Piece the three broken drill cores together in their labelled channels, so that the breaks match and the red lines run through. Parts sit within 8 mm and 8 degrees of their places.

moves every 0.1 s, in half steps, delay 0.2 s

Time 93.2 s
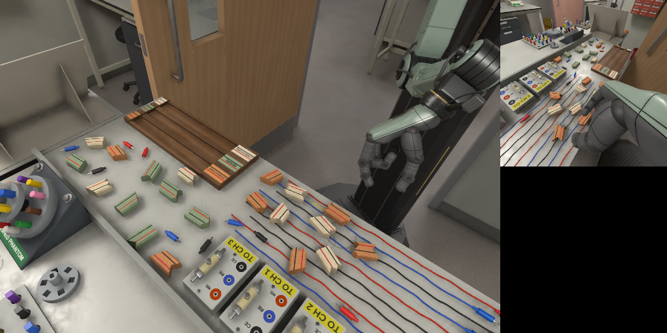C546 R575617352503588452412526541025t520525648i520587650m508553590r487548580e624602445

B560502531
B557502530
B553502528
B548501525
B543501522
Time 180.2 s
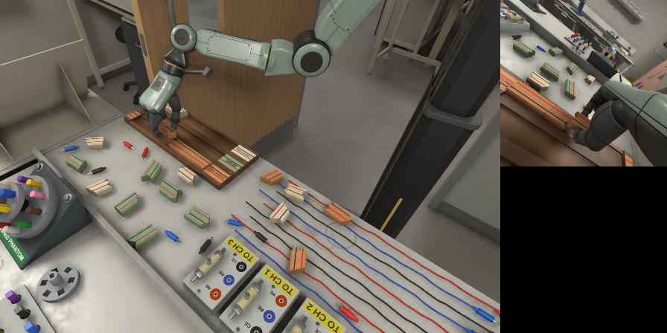C546 R444644427500600500435500424016t519532648i520581649m508554576r487552568e546592447

R502518504
R501524501499502501500
R500522500
R503518500
R503512497
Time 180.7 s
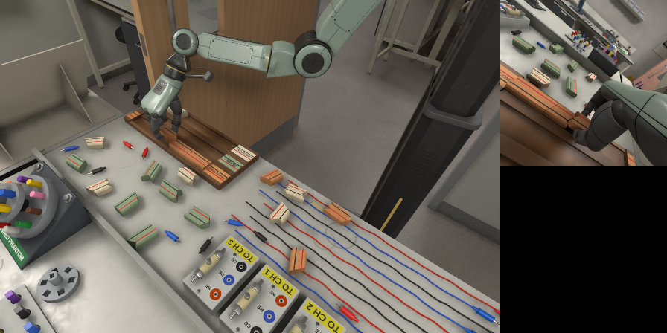C546 R444648427499600500434500425016t519532648i520581649m508554576r487552568e547592447

R504506496
R506502497t502512498i502489498
R504502498t500504499i500496499
R501504499t500499500i500501500
hold
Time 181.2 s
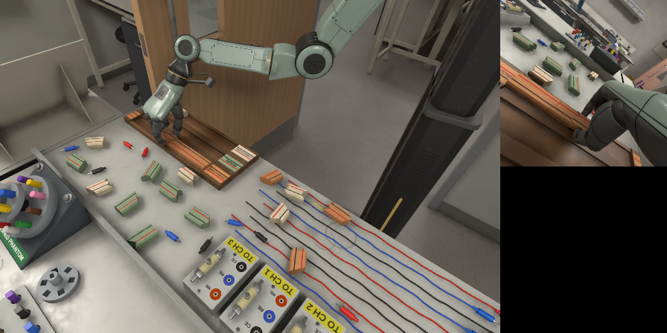C546 R445651426499600500434499425016t519532648i520582649m508554576r487552568e548593446

Rt500499500
Rt500499500i500500499
Rt500498500i500501500
R501500501t500497500i500501500
R501486501
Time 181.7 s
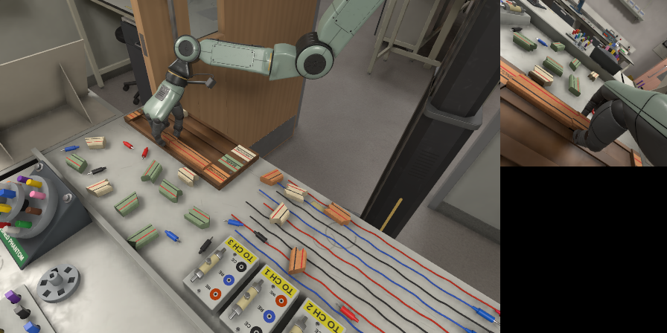C546 R445651426499600500434499425019t519531648i520584649m508554576r487552568e548593446

R506470497
R529458483t500498500m500499504r500498503
R557456468t500497500i500502500m500498508r500497507
R579464458m500498509r500497508
R590476452501502499500m500500507r500499507
